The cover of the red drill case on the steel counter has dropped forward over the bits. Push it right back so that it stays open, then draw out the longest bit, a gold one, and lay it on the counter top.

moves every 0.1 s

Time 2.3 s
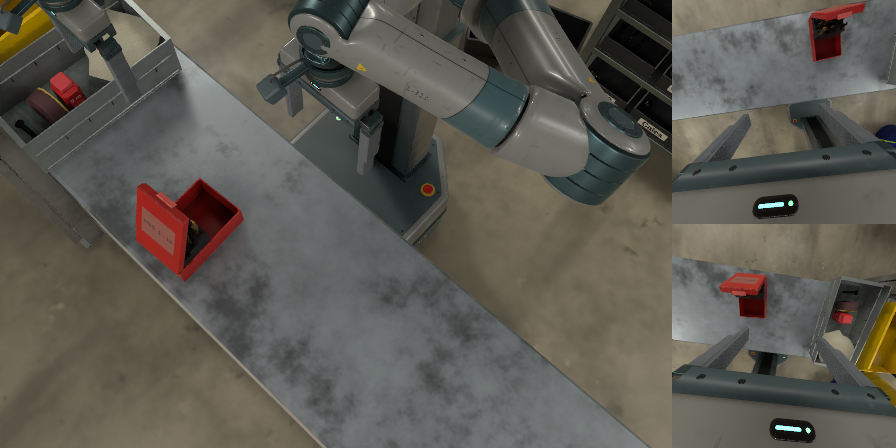C568 R405714404500600500427500568128e375666481 L495704368500600500427500569128e572661341

R500499502 L500499502500500500460
L497502502499501501460
L493505503499502502460
L486512503498505505460
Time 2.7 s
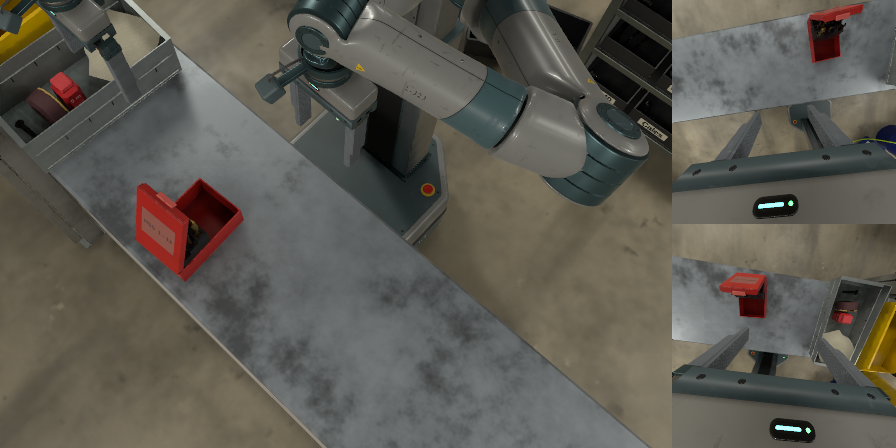C568 R405714404500600500427500568128e375666481 L494705368499600499428500570072e571661341

L479519504497508507460
L471528505495511511471
L463535506494514513500
L457540507494516515500
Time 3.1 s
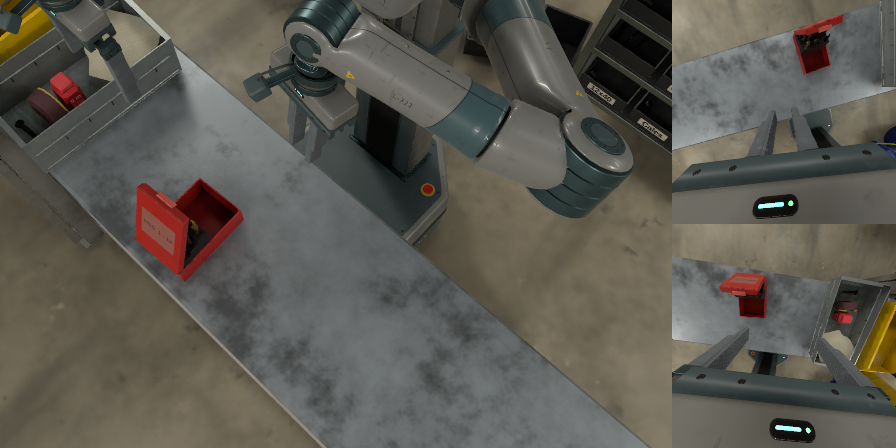C568 R405714404500600500427500568128e375666481 L484715369487599495438496579028e569666339

L454542507493517516500
L454543507493517517500
L454543507493517518500e490532493
L454544508493517518500
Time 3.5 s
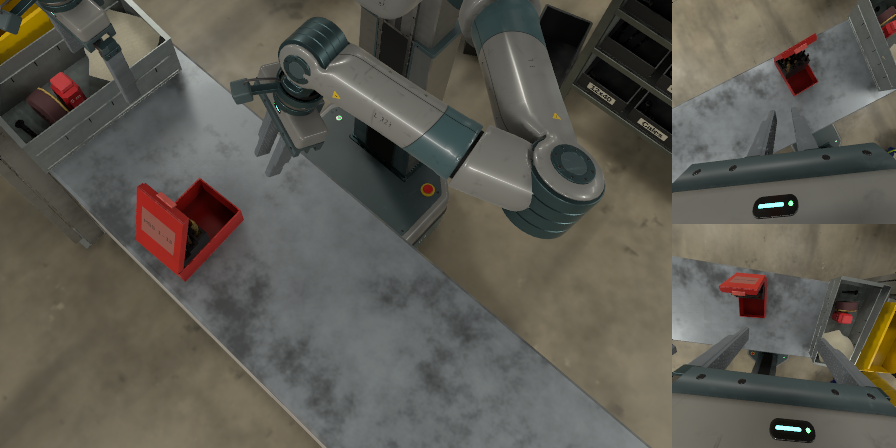C568 R405714404500600500427500568128e375666481 L468730371467594492456492589028e564676336

L454544508493517517500
L453544508493518517500
L453543507493518517500
L453543507493517517500
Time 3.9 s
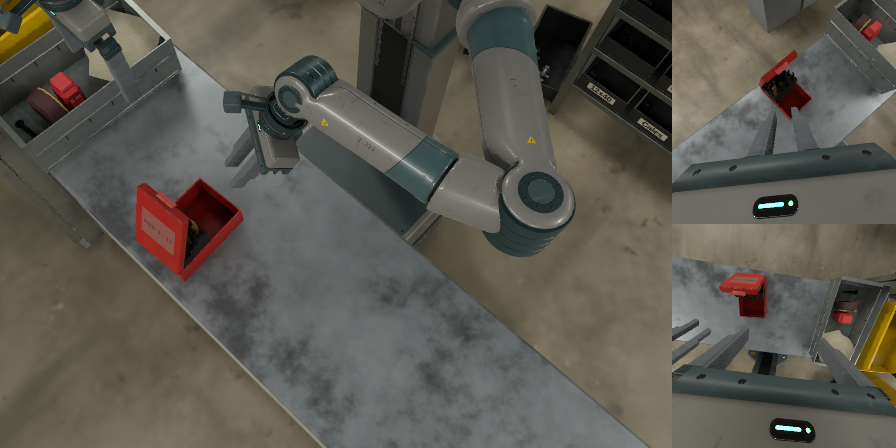C568 R405714404500600500427500568128e375666481 L452745373449586494477493597028e560689334

L454543506493517517500
L458541506493516516500
L463536506494514515500e492537502
L471528505495511512500e494529502
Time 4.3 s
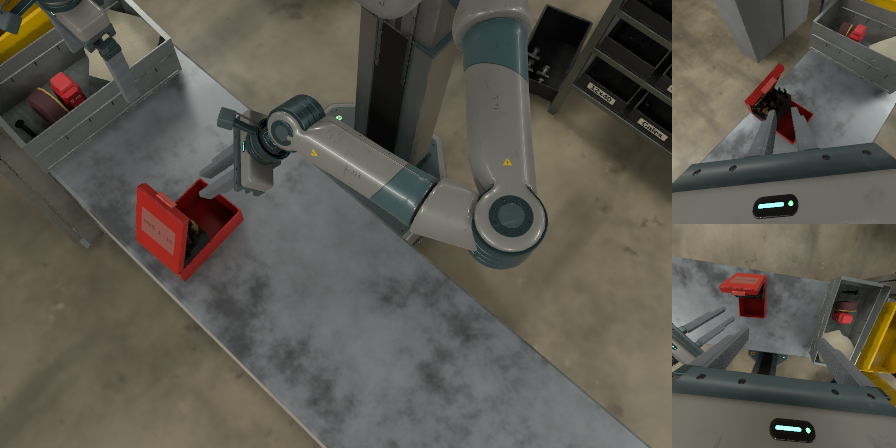C568 R405714404500600500427500568128e375666481 L438759375434575499495498600028e557703334

L479520504497508509500
L487512502498505506500
hold
hold
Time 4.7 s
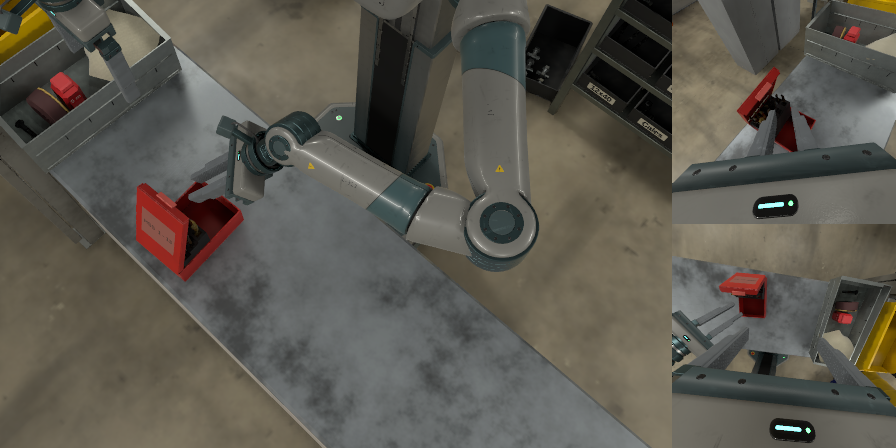C568 R405714404500600500427500568128e375666481 L433763375429571501501500600028e556709335

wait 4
L500498502
hold
hold
hold
L500499501
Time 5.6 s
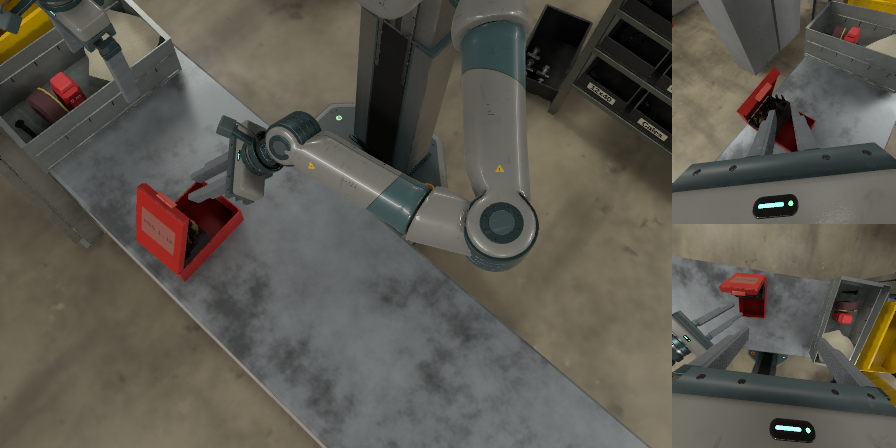C568 R405714404500600500427500568128e375666481 L433763375429571501501500600028e556709335

L497498498
L493497493
L486495484
L480493476
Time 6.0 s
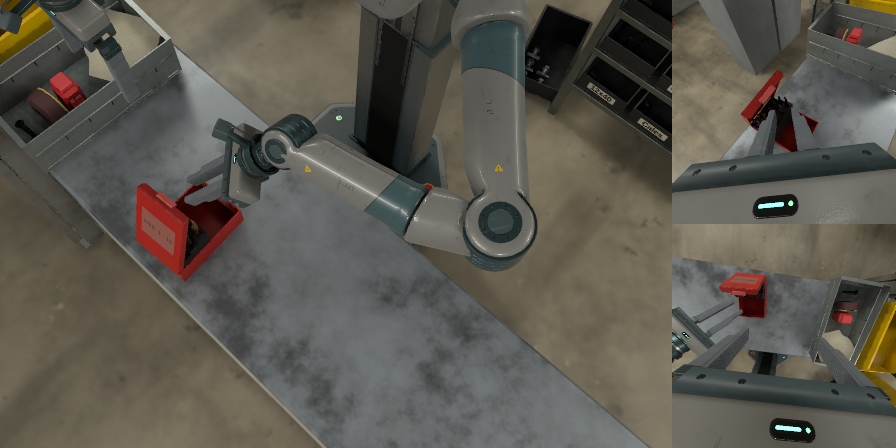C568 R405714404500600500427500568128e375666481 L431762373429571501501500600028e555708335

L475492470499499500500
L472492467
L471494466
L471496465
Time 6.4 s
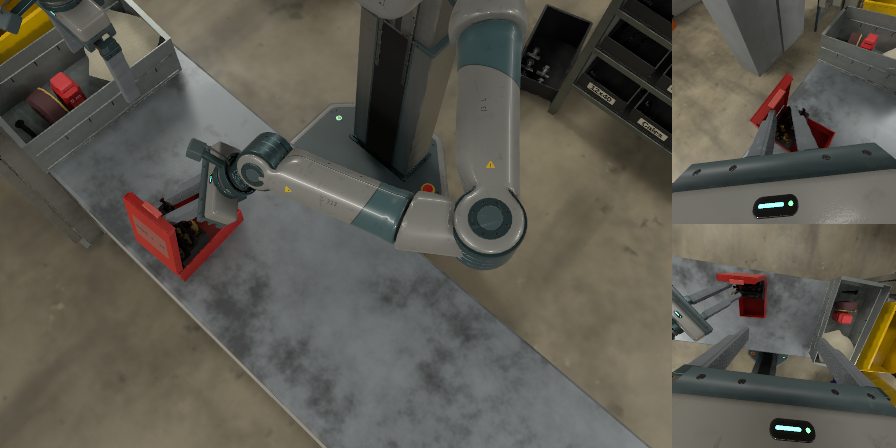C568 R405714404500600500427500568128e375666481 L422760362429571500501500600028e550706335

L472499465e480492501
L472501466e477495502
L474504468
L476507471
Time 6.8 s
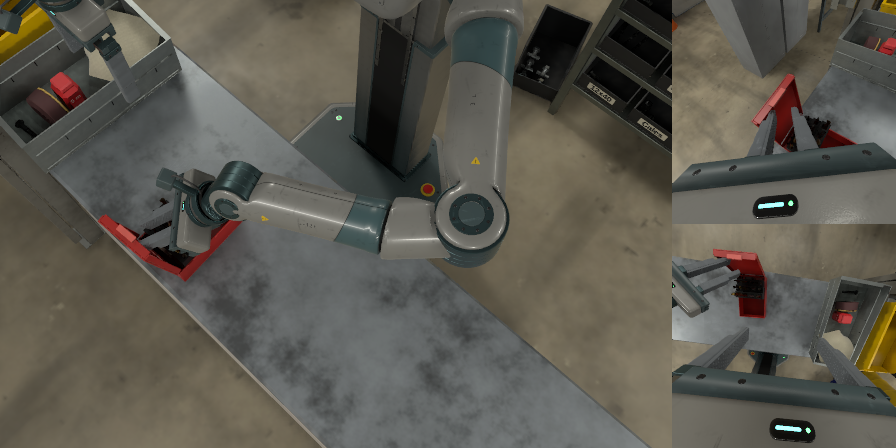C568 R405714404500600500427500568128e375666481 L412761350429571501501500600028e544704335

L480509474
L482510477
L484511480
L486511482
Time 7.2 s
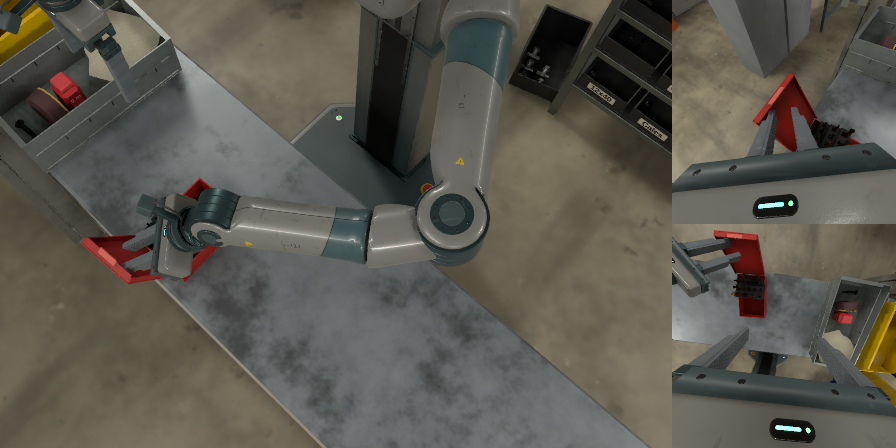C568 R405714404500600500427500568128e375666481 L405765341429571501501500600028e538706336

L488510486
L491508489
L497503497
L505498504
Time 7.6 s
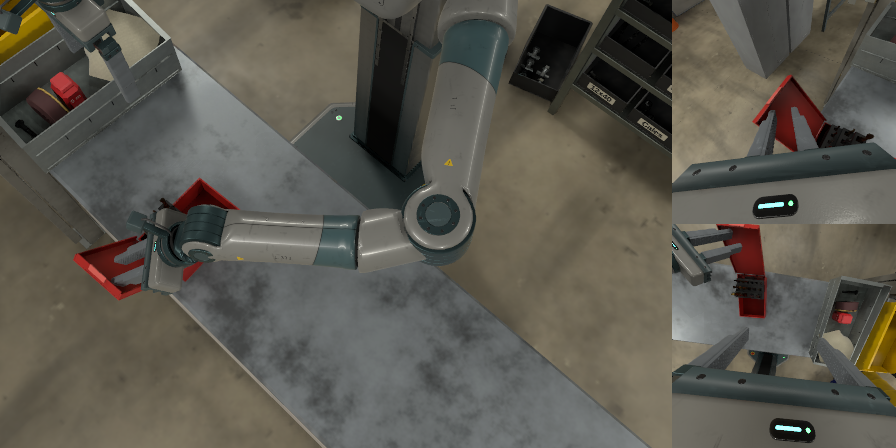C568 R405714404500600500427500568128e375666481 L402768337429571500501500600028e535708337

L515492513e511492497
L524488521e517492496
L534485531e526491495
L541485537
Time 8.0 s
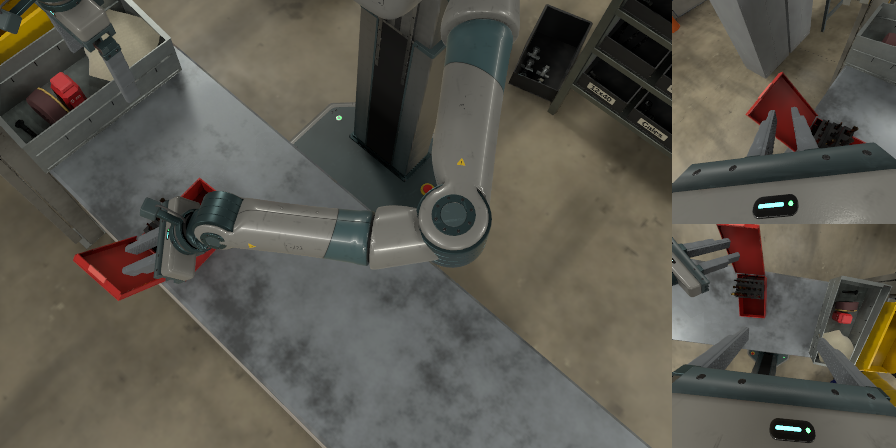C568 R405714404500600500427500568128e375666481 L408765343429571500500501600028e541705336

L546488541
L546493542
L543498539
L536501534
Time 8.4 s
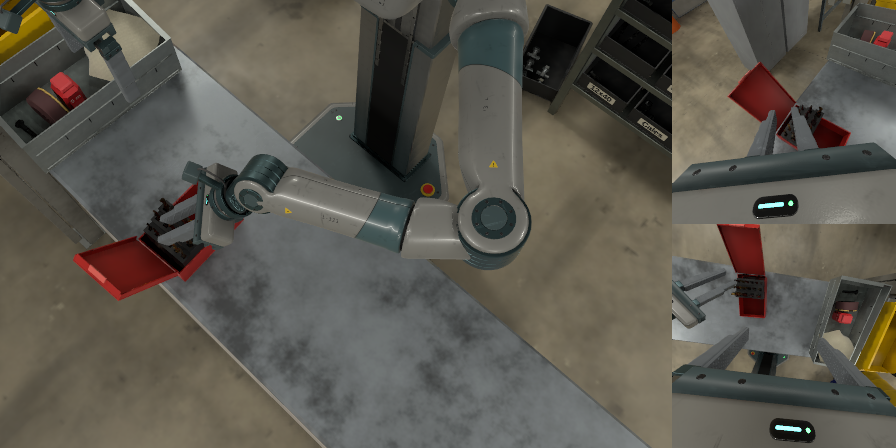C568 R405714404500600500427500568128e375666481 L424762356429570499500501600028e554706335

L526502525e516502500
L518502518
hold
hold
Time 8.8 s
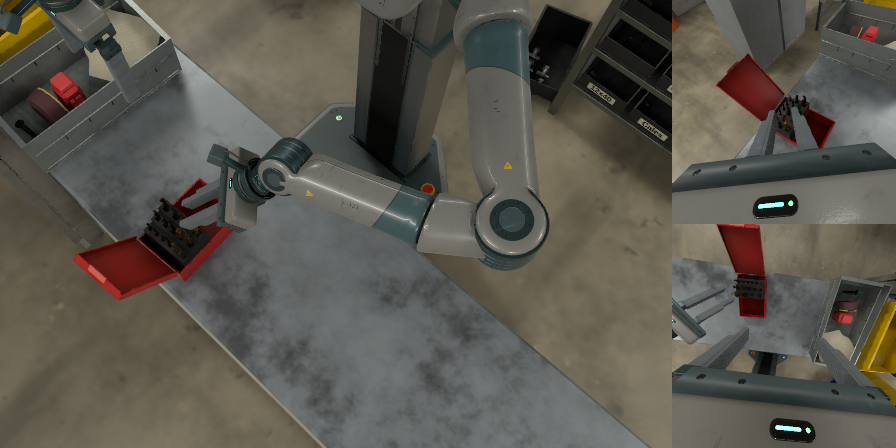C568 R405714404500600500427500568128e375667481 L431763362429570500500501600028e559706335

hold
hold
L501503502
L501507502
L502514502
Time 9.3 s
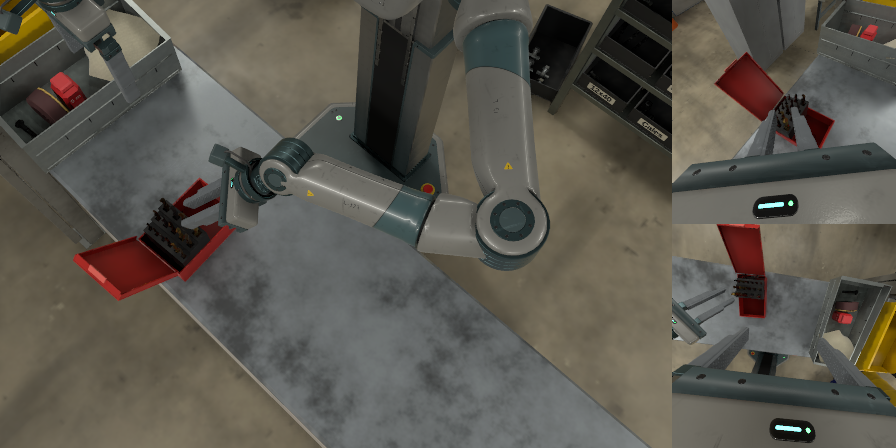C568 R405714404500600500427500568128e375666481 L431764362429571500500501600028e559707335

L502518502500501499500
L501520501
L501520501
L501518502
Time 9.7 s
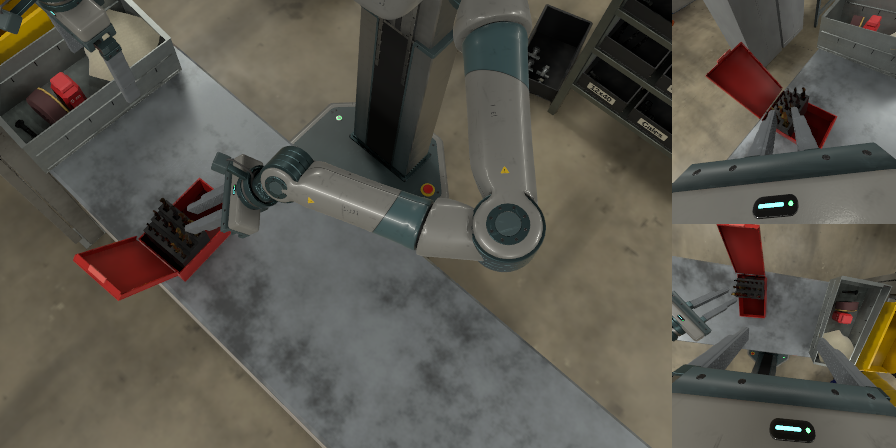C568 R405714404500600500427500568128e375666481 L431770362430571501501500600028e559711335

L501513502
L501508502
hold
hold
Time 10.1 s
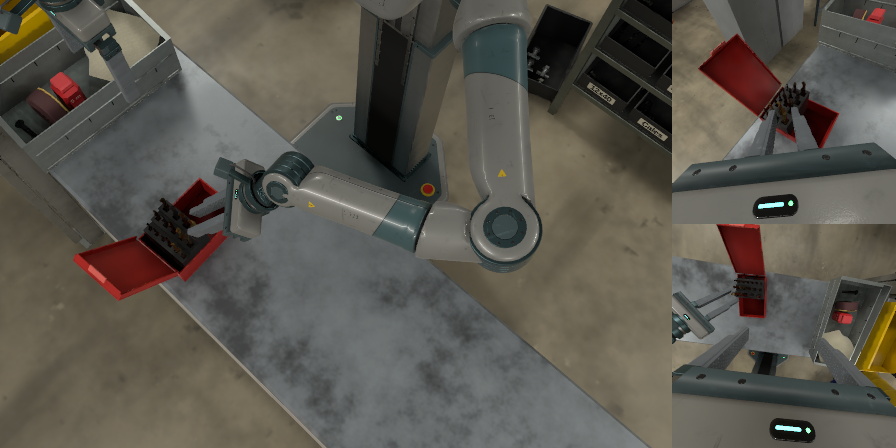C568 R405714404500600500427500568128e375666481 L432774363430571501501500600028e559713335

L500499501
L500499501500500500472
hold
hold
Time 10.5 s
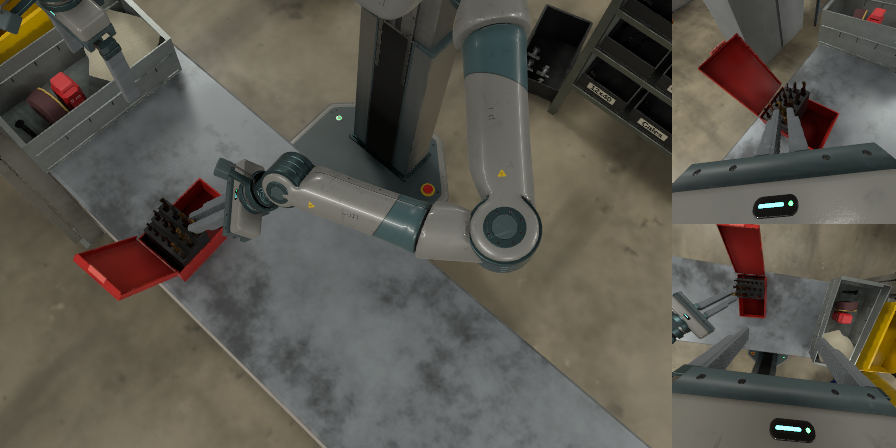C568 R405714404500600500427500568128e375667481 L432774362430571501501500600012e559713335

hold
L500496501
L500492501
L500482501
L500471502
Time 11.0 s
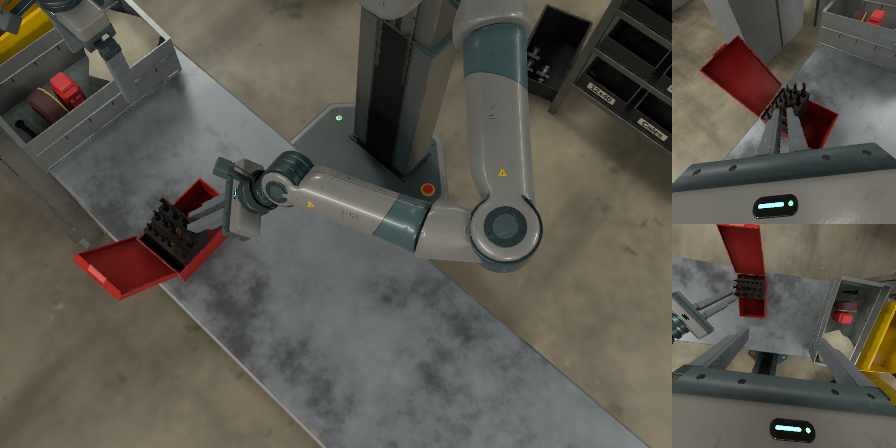C568 R405714404500600500427500568128e375667481 L432772362430571501501500600012e559712335

L500461502e499475497
L500455502
L500453502
L500454502
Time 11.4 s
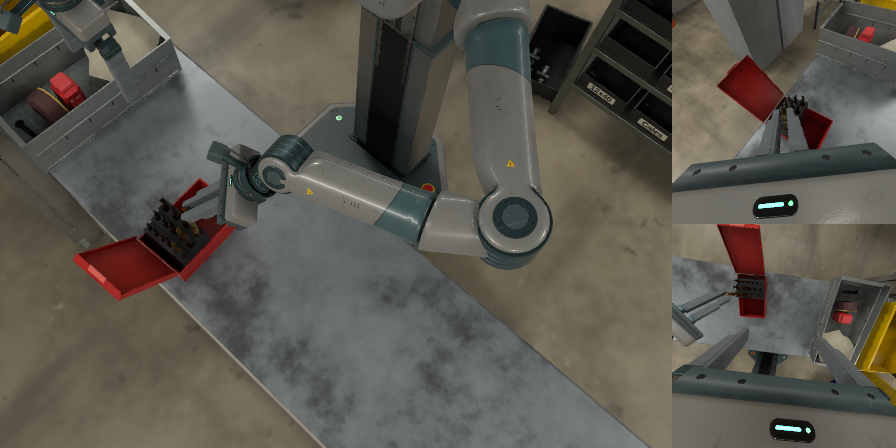C568 R405714404500600500427500568128e375666481 L432759362430571501501500600012e559703334

L500460502
L500470502
L500481502
hold
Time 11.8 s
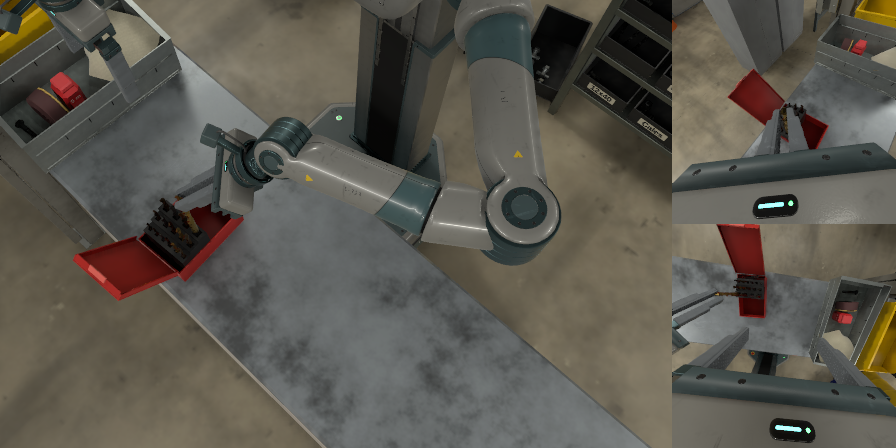C568 R405714404500600500427500568128e375666481 L431748363430572501501500600012e559697334

L500495501
hold
hold
L504499498499500498500
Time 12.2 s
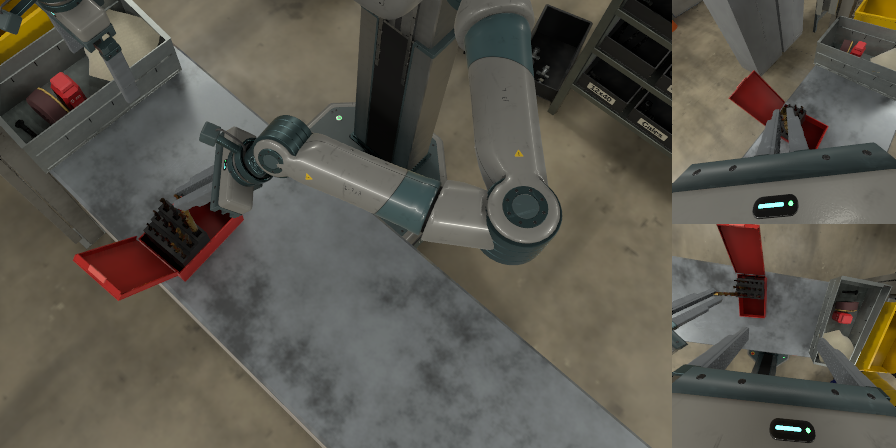C568 R405714404500600500427500568128e375666481 L431747362430571501501500600012e559697334

L508499494498501495500
L515499487497503489500
L521499479495505483500
L528502471493507476500e486469502
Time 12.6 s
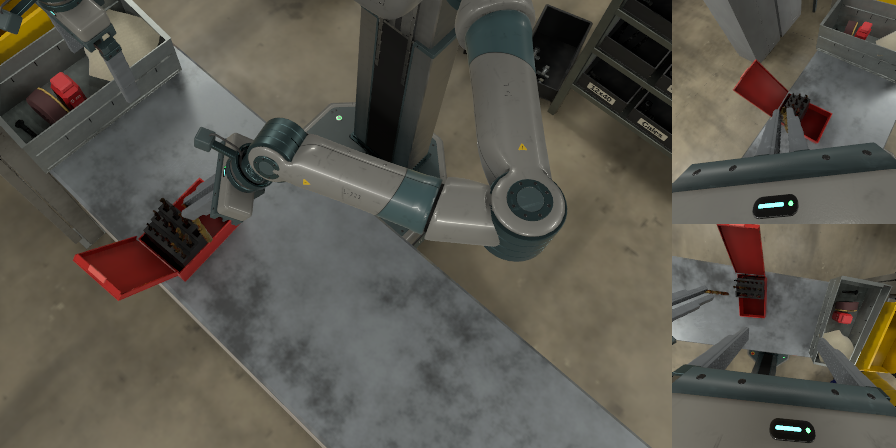C568 R405714404500600500427500568128e375666481 L437747357441580500505504600012e559693334

L534507466491508471500e482469502
L538515463490509468500e474473503
L541523461490510467500
L541532460490510466500
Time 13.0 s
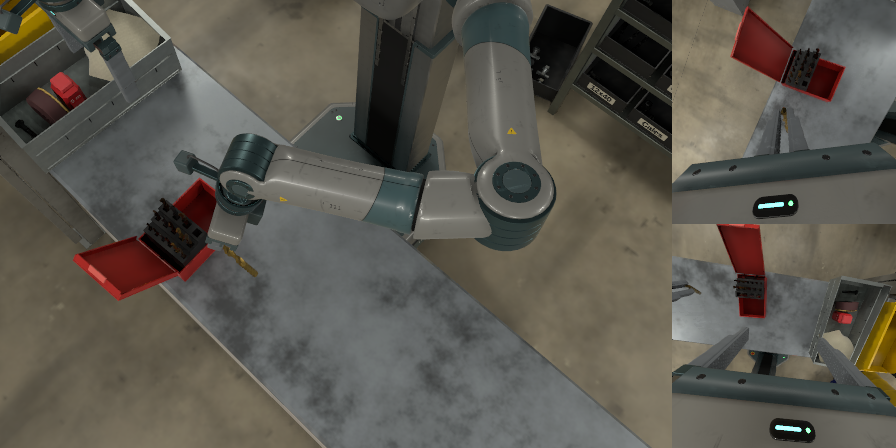C568 R405714404500600500427500568128e375666481 L449753344473596496519510598012e553684335

L541539460489510466500
L541543460489509466500
L541547460489509466500e456507505
L540548461489509467500
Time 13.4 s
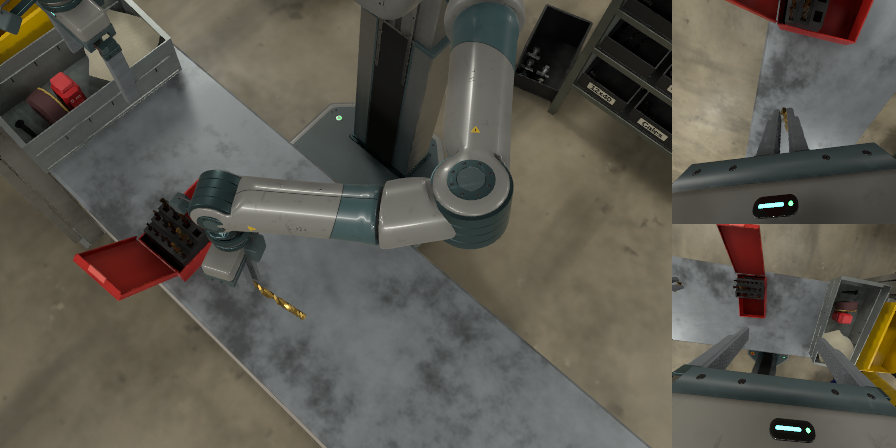C568 R405714404500600500427500568128e375666481 L462768330510598486534510593012e541684336

L539548461489510468500
L539548463489510469500
L538548463490509469500
L535547466490508471500
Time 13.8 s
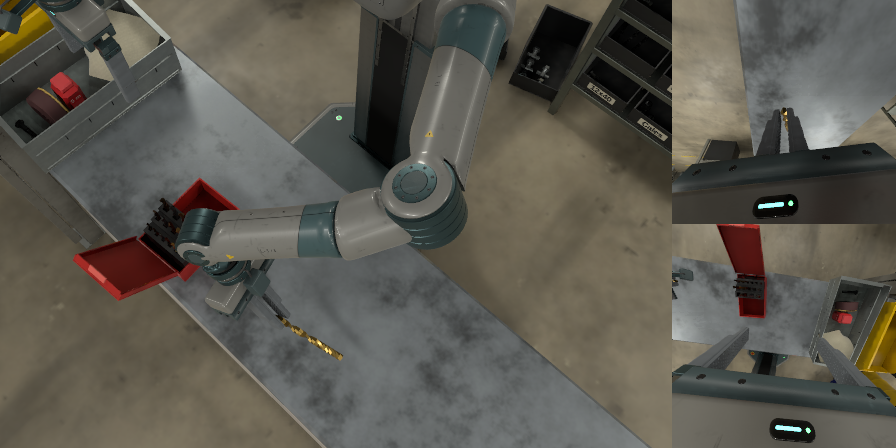C568 R405714404500600500427500568128e375666481 L475784317541587473547505588012e528691338

L531544470491508475500e458535513
L524540476493507480500
L518535483494505486500
L511531491496503492500
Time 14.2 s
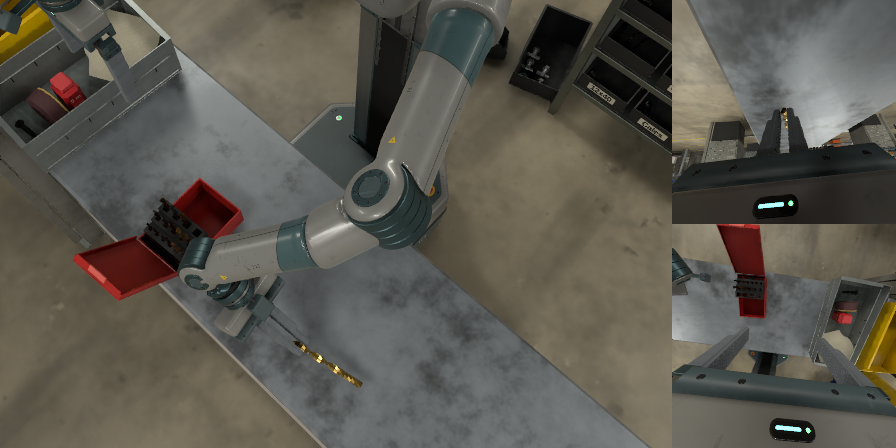C568 R405714404500600500427500568128e375666481 L482798309557573463553500585012e517702342

L506527497
L503521500
L501514501
L500507501
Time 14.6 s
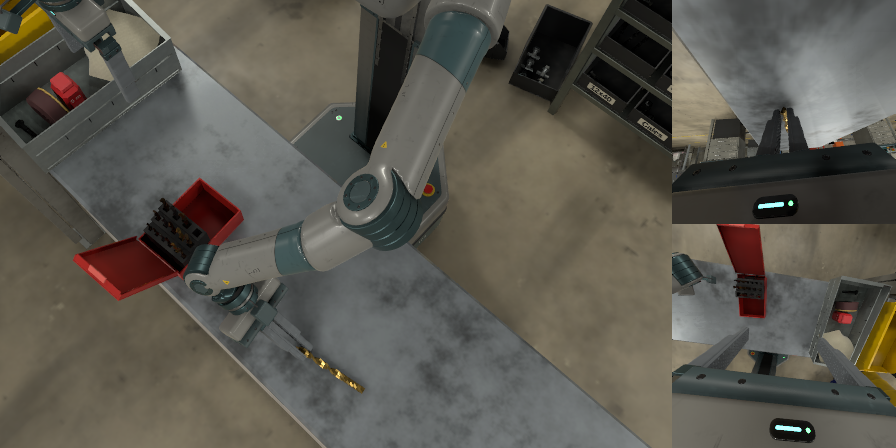C568 R405714404500600500427500568128e375666481 L483805309559571462554500584012e514708344

L500503501500500500515
L501501501500500500514
hold
L501500501
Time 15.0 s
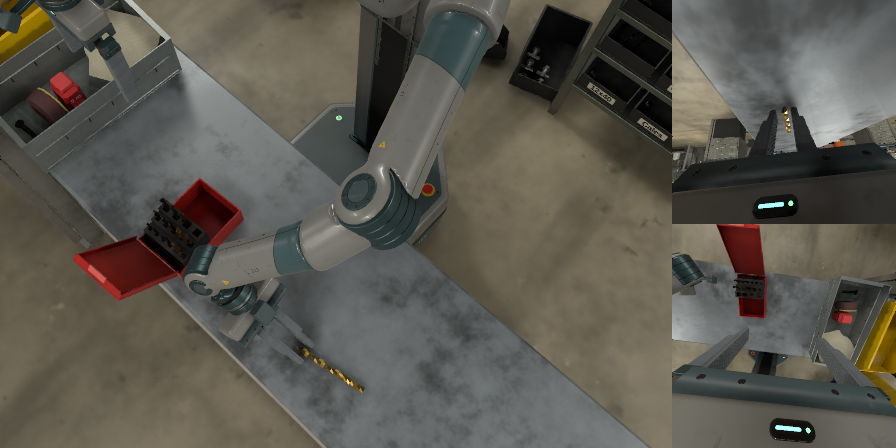C568 R405714404500600500427500568128e375666481 L483805309559571462554500584026e514709344

L501499501500500500524
L501496501
L500490502
L499480502
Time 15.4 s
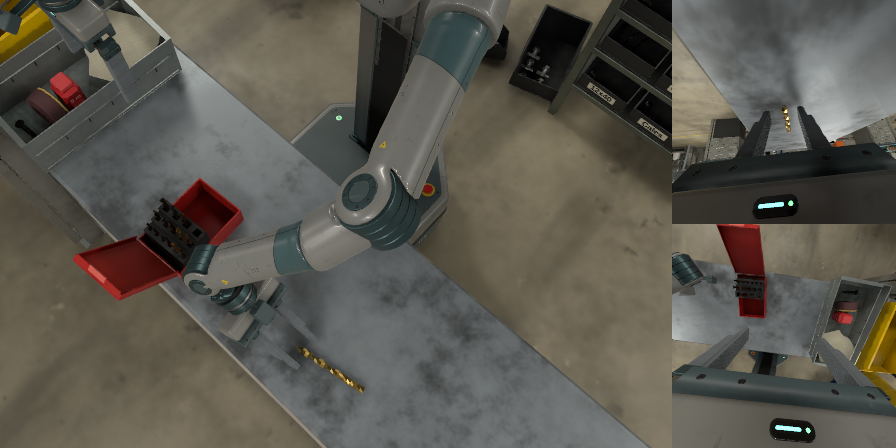C568 R405714404500600500427500568128e375666481 L483804309559571462554500584050e514708344

L497469503
L496458504e502475497
L495451505e501469498
L495451505
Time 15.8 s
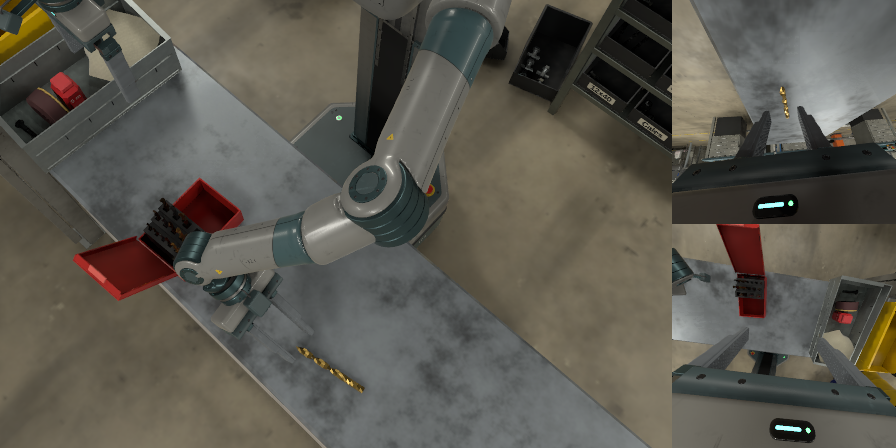C568 R405714404500600500427500568128e375667481 L481791310558571461555501584050e515700342

L496456504
L498469503
L499479502
L500488502
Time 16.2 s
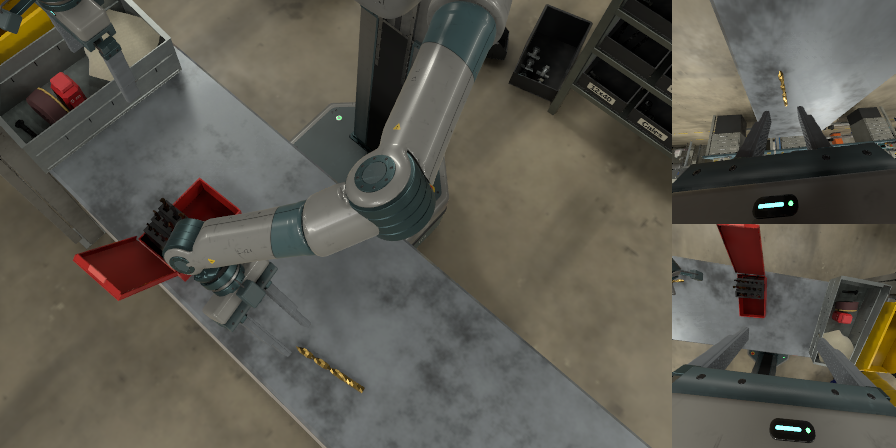C568 R405714404500600500427500568128e375666481 L480780310559571462554501584050e517693342

hold
hold
hold
hold
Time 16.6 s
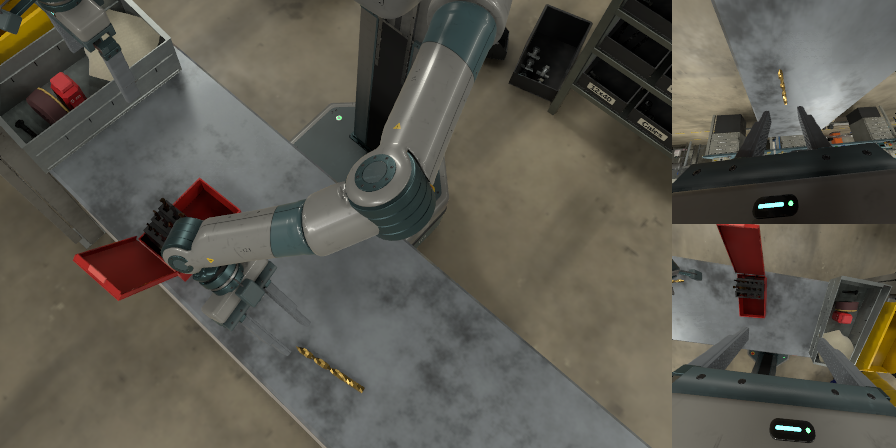C568 R405714404500600500427500568128e375666481 L480780310559571462554500584050e517692342

hold
hold
hold
hold
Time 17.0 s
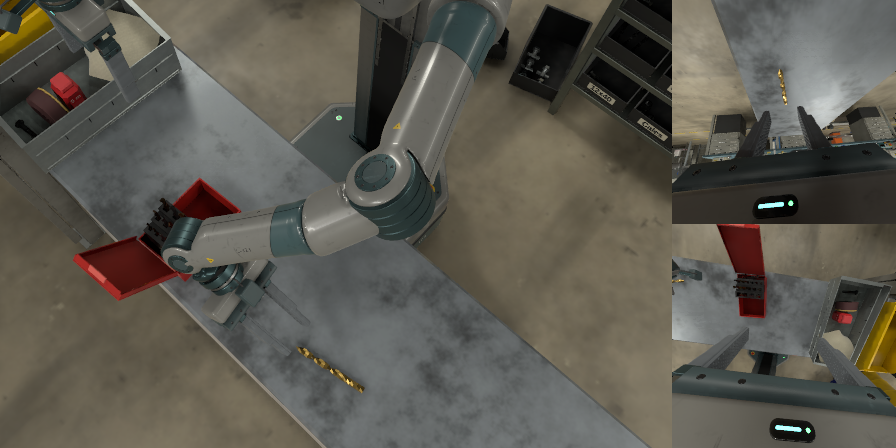C568 R405714404500600500427500568128e375666481 L480780310559571462554500584050e517692342

done
